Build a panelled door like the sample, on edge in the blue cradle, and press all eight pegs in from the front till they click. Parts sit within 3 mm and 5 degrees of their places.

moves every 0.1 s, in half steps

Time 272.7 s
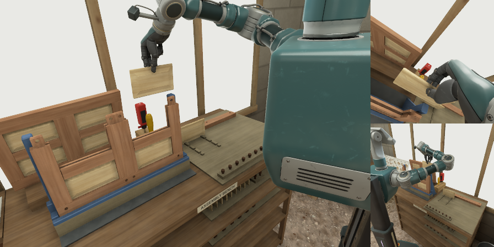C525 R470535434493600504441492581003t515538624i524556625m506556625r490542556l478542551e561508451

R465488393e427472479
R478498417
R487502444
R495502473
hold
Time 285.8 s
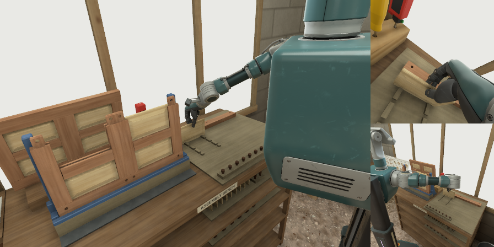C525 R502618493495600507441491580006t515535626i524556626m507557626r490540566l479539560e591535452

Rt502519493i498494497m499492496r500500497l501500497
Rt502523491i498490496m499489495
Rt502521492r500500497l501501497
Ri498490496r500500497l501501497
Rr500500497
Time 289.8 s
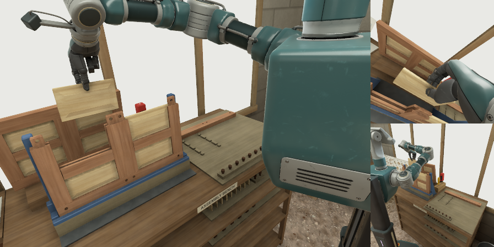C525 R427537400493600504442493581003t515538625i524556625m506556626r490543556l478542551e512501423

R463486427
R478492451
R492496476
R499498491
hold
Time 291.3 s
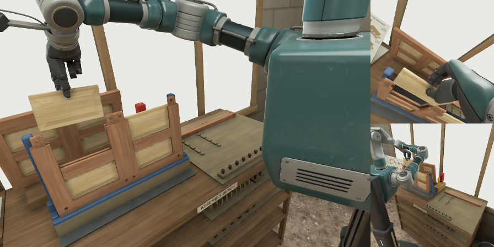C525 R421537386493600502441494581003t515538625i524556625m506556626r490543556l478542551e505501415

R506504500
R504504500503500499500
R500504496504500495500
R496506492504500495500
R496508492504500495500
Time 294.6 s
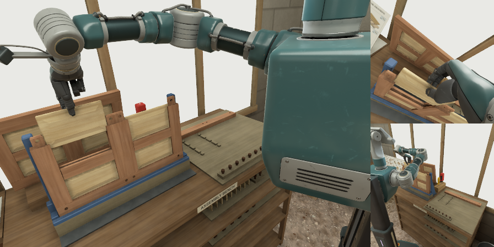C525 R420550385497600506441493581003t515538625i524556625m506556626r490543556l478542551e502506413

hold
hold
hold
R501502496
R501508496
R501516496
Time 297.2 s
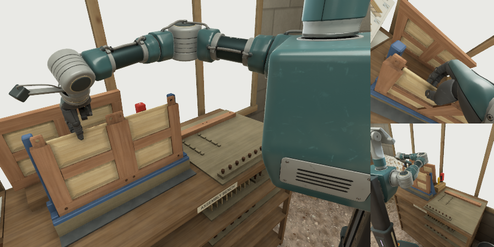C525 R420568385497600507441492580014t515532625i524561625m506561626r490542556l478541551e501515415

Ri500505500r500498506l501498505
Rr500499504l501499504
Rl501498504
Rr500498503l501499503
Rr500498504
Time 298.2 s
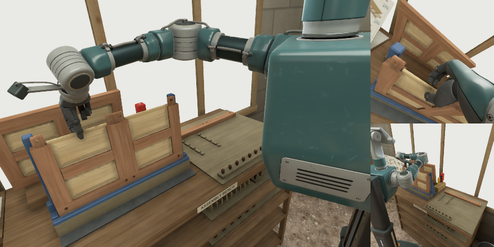C525 R420566385497600507441493580022t515528625i524565625m506566626r490540565l479539559e501514415

R501474496
R501476498
R501482498
R501490498
hold
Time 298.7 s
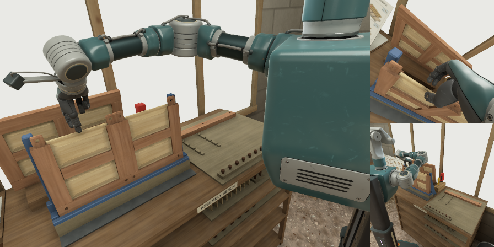C525 R420562385497600507441493580022t515528625i524565625m506566626r490540566l479539559e502512415

hold
R507496515t500498499i500502500m500501499
R514492537t500493499i500507500m500507499
R525492569t500488500i500513500m500512500e541494551
R537496595t501484500i500516500m500516500e555496565
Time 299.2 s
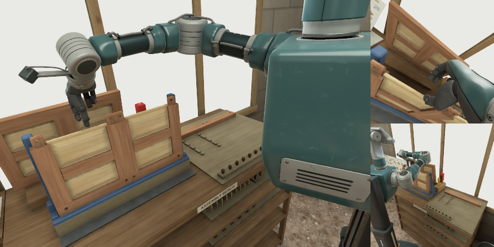C525 R424560396497600507441492580040t514520624i524574625m506574625r490540566l479539559e506511421

R550504613501500503500t501487500i500513500m500512500e571504578
R557514615i500507500m500507500e579512579
R562522613502500501500e587518575
R564530607502500501500t500499500e590522568
R566534604504500501500e593526560
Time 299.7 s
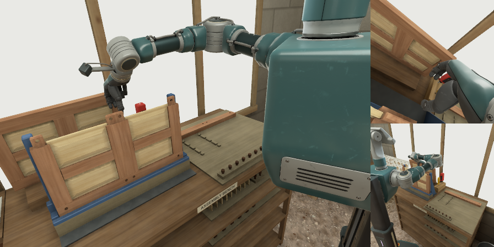C525 R439566426495600508441490580060t515509624i524584625m506584625r490540566l479539559e528514441

R568536604e596526553
R570540603502500501500e596524545
R571542601501500503500e597524536
R572546598503500503500e596528529
R571546595e594528522
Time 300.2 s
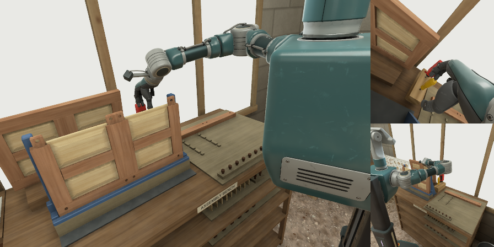C525 R458577454493599510441487580060t515509624i524584625m506584625r490540566l479539559e553521452

R573548596e588530516
R573550596504502501500e584528510
R575550596e580522504
R575554592503500503500e579524500
R575554590e572522497
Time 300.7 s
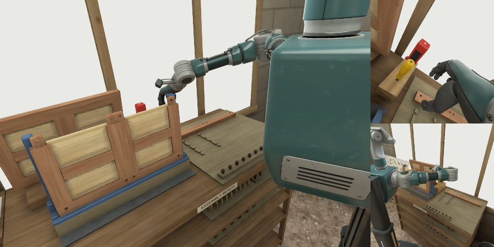C525 R477591480492599513441485580060t515509624i524584625m506584625r490540566l479539559e576527454

R577554591503500503500e564518494
R578556589503500503500e554514492
R579558587503500503500
R579560585505500504500
R580560583
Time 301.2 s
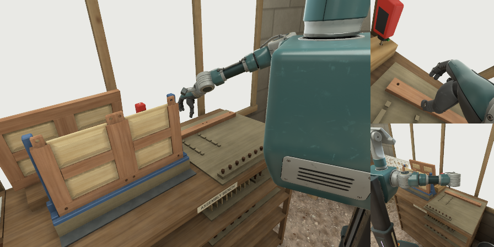C525 R496605502489598515442482579060t515509624i524584625m506584625r490540566l479539559e590531452

R581562580505500504500
R582564578505502504500
R580564571505502504500
R572558563505500504500
R556546544
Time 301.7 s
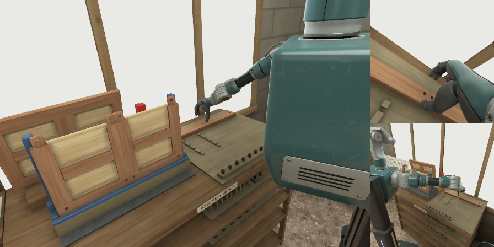C525 R518624524486597519442477578060t515509624i524584625m506584625r490540566l479539559e593536451

R537530527
R519514511
hold
hold
hold
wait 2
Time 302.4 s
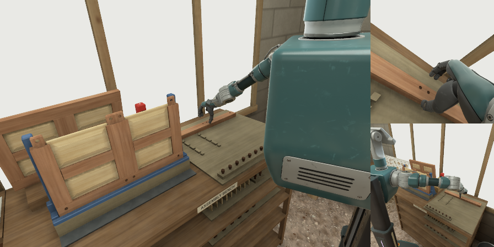C525 R522627527486597519442477578060t515509624i524584625m506584625r490540566l479539559e592538451

R500502496502500501500
R500508496
R501518496502502501500
R501522496
R500526496502500501500
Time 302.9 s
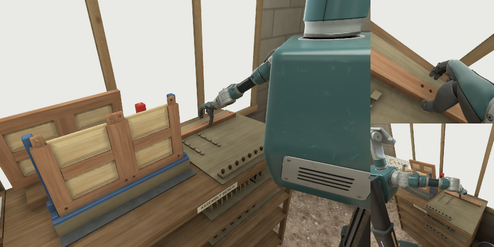C525 R522629527486597520443476579060t515509624i524584625m506584625r490540566l479539559e591542451

R500524496
R501520496
R501512496
hold
hold
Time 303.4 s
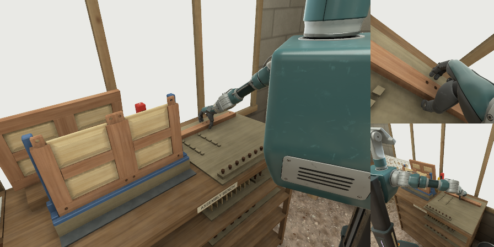C525 R522635527486597521443475578060t515509624i524584625m506584625r490540566l479539559e590546450

hold
Rt500503500i500497500m500497500
Rt500506500i500495500m500495500
R501500496i500495500m500495500
Rt500505500i500495500m500495500
Rt500504500i500495500m500495500
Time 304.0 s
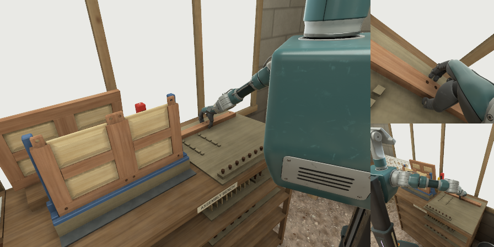C525 R522635527486597521443475578047t515516624i524578625m506578625r490540566l479539559e590546450

Rt500504500i500495500m500495500
Rt500504500i500495500m500495500
Rt500504499i500498499m500497499
Rt501516498i499493499m500493498r500500498l500501498
Rt502526494i499488498m499489496r500500497l501500497
Rt502528493i499487498m499487496l501500497
Rt502529492i498484497m499484495r500500497l501501497
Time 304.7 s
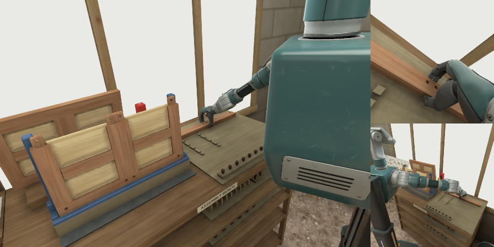C525 R522635527486597521443475578041t515519624i524575625m506575625r490540563l479539557e590546450

Rr500500497l501500497
Rl500500498
Rr500500497l500500498
R501494498
R501490498
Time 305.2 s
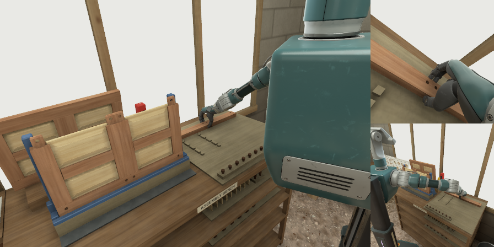C525 R522635527486597520443475578040t515519624i523574625m506574625r491540559l479540553e590546450

R501480496r499501498l500501498
R501468496
R501460496
R501458496m500486496r500501499l500501499e500470506
R501464496
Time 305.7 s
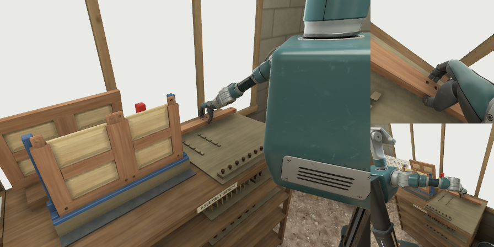C525 R522627527486597521443475578040t515519624i523574625m506574625r490541557l478541551e592540451

R501474496
R502488494r500501499l500501500
hold
hold
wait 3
R500496496
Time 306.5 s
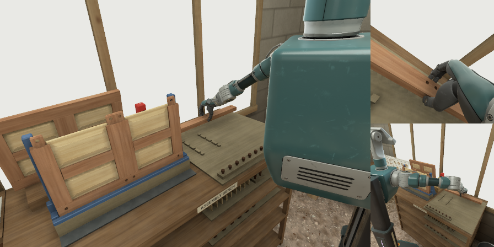C525 R522625527486597521443475578040t515519624i523574625m506574625r490542556l478542551e593538451

hold
R500496496
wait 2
R502484488501494496500
R503468480504488491500
R504450472508478484500
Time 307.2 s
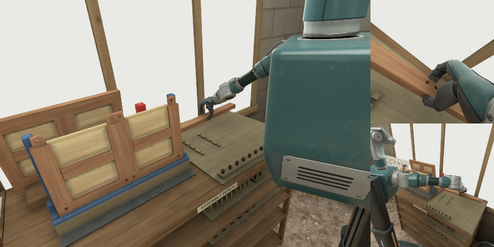C525 R522621525489597521437476574040t515519624i523574625m506574625r490542556l478542551e595535451

R505440463508470478500
R505440459509464476500
R501446458510462474500
R500454460511460472500
R499458461509460471500
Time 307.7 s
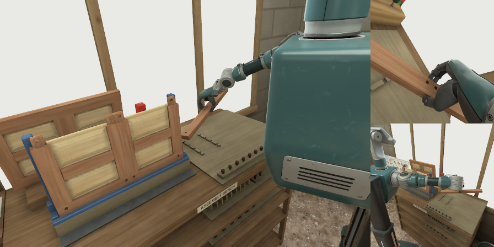C525 R523608516504596528413489548040t516519624i523574625m506574625r490542556l478542551e604530448

R500464466509460471500
R499470468511460472500
R501476468511460470500t500529492i499485497r500501500
R501478468511460472500
R503482469511460472500
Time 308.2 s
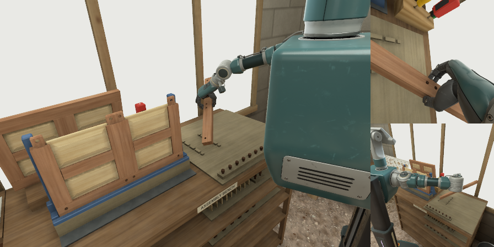C525 R524601508516590540402511514040t515519624i523574626m506574625r490543556l478542551e607530446

R505486470511462472500
R506492468509462471500
R505494470509460471500
R506500468509460471500
R507504469511462472500
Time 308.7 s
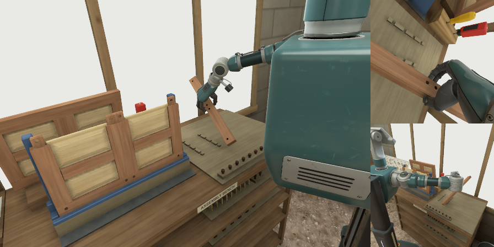C525 R525600502522581554409537481040t514519624i524574626m506574626r490543556l478542551e606529447

R510506467511462472500
R510510467511462472500
R511514466509462471500
R513518464509462471500
R518524464511460472500
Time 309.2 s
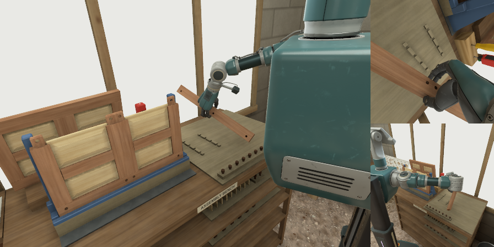C525 R528603495520571567430558459040t514519624i524574626m506574626r490543556l478542551e605529447

R520528463511460472500t503529492
R521534461509462471500
R522540459509462471500
R527548457508462473500
R533554452508462473500
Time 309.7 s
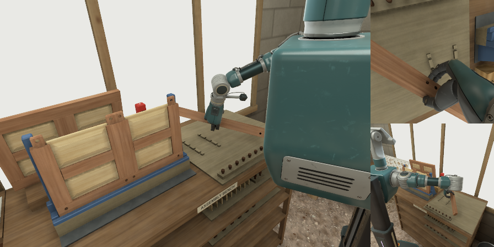C525 R534615485510560579469577445040t515519624i524574626m506574626r490543556l478542551e605530447

R536560449510464474500
R533562451509466476500
R527552461505474481500
R521536472502484488500
R511516483502492494500
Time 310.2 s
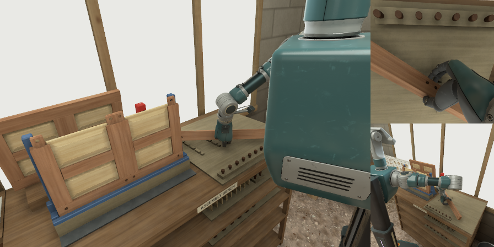C525 R540628476501555584496584445040t515519624i524574626m506574626r490543556l478542551e602532448

R505504491
hold
hold
hold
hold
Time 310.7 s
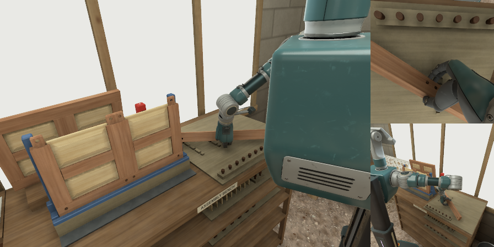C525 R541628475500555584497584446040t515519624i524574626m506574626r490543556l478542551e602532449

R501496498
R500496500
hold
hold
hold
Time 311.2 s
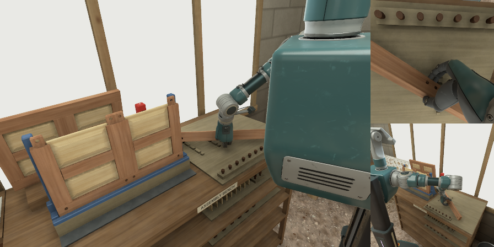C525 R541628476500555584497584445040t515519624i524574626m506574626r490543556l478542551e602532449

R501500498500500500500
R501504498497500501500
R500508500495500502500
R500510500493500502500
R499508497
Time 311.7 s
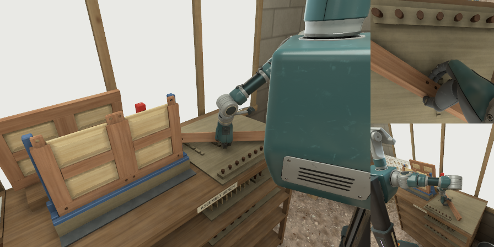C525 R540631476500558582496581442040t515519624i524574626m506574626r490543556l478542551e601532449

R501506498t502522495i499489498m500489497e499508497
Rt501508499i500496499m500496499
Rt500499500i500501500m500501500
Rt500499500
Rt500499500i500502500m500502500
Rt500498500i500502500m500502500
Rt500497500i500504500m500504500
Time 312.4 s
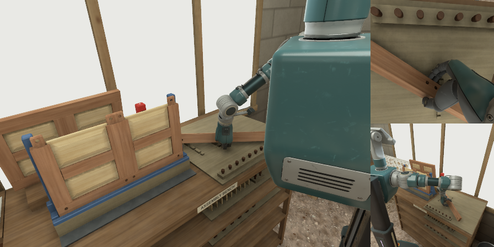C525 R540631476500558581496581442046t515516625i524577626m506576626r490543556l478542551e601533449

Ri500503500m500505500
R500500496
R500500487m500505500
R501500479t500497500i500502500m500508500r500499502l500499501
R503496482i500503500m500510500r500500504l501498505
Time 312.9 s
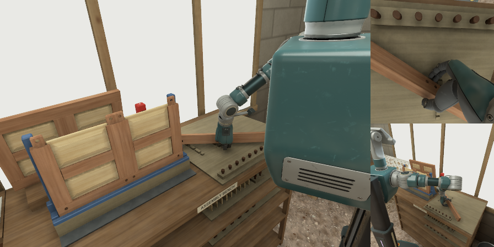C525 R540631475500558581496581442050t515513625i524580626m506578625r490543556l478542551e601533449

R502490490t500498500i500502500m500510500r500499504l500499503
R501480496494498500500m500509500l501498505
R501470498487496501500t500501500r500497504l500499504
R500466500482498502500m500498500r500498504
R502472501480500501500t500503500i500497500m500498500r500499505l500500503
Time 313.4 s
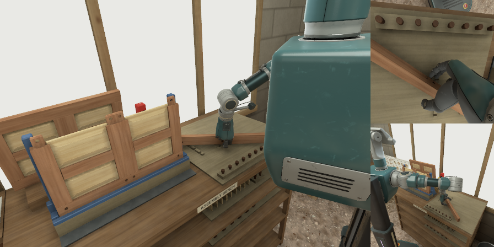C525 R540626474498565576496576435058t515512625i524582626m506588625r490540563l478539558e606532447

R501480498483512504500t500504500i500495500m500492500
R498486495486528510500t500504500i500495500m500488500
R495488492482546515500t500504500i500495500m500488500
R495484492476558519500t500504500i500496500m500495500
R495482492473564522500t500504500m500498500
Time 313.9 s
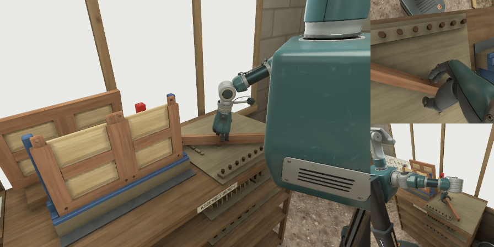C525 R540623472511578562468562428042t515517625i524575626m506574625r490540566l478539560e609532445

R496482494473564522500t500500499
R497484497473564522500t500506499i500496499m500496499r500500499l501500499
R498484499473566522500t500502500i500499500m500499500r499500500l501500500
R497484501473566522500t500505500i500498500m500498500r500500499l500500499
R499482502473564522500t500499500i500502500m500501500r500500501l500499500
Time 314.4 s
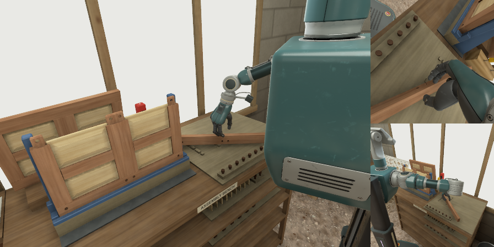C525 R540619471521593529420534450035t515522624i524572625m506572625r490540566l479539559e615532442

R500482504473564522500m500501500
R500484506477566521500
R500486506487568519500
R499486504495570513500l500501500
R500486504499572508500r500500499
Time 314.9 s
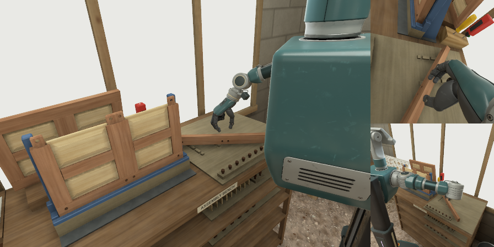C525 R539616472513599502401513504038t515521624i524574625m506573625r490540567l479539560e623532437

R498486506502574507500e522498481
R500486506502574507500e519504484
R499486508502574507500e513506488
R502490507502574507500e507506494
R502490507504574506500e498510499
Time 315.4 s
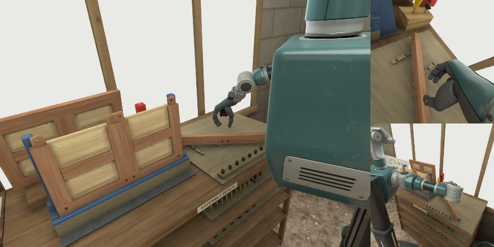C525 R539613474507600497420507559038t515521624i524574625m506573625r490540566l478539560e627532433

R502490507504576506500
R502490507504576508500
R505494504504574508500
R505494504502572505500
R504494501502560505500
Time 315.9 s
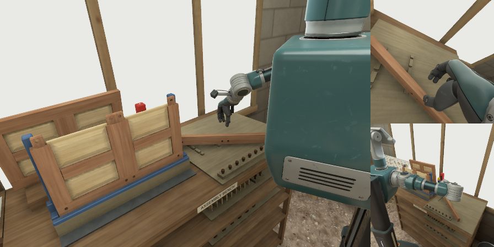C525 R540610477499600499481501598038t515521624i524574625m506573625r490540566l478539560e623533437

R504496500503544503500
R503498497502524501500
hold
hold
hold
hold
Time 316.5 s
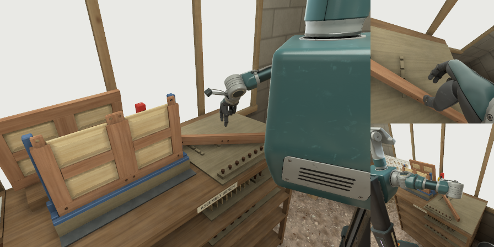C525 R540610477497600501501499600038t515521624i524574625m506573625r490540566l478539560e619532440

hold
R500500496
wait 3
R501512498497500501500
R503528499
R503548497498500499500
R503562497498500499500
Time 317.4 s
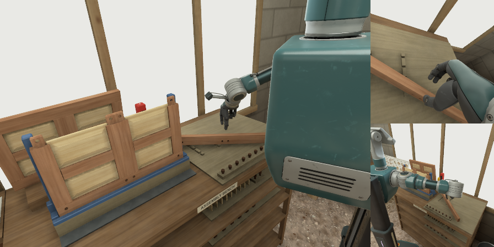C525 R541616477497600499501501600038t515521624i524574625m506573625r490540566l478539560e617532441

R503564497
R503556497497500501500
R501538496
R501522498
R501510498
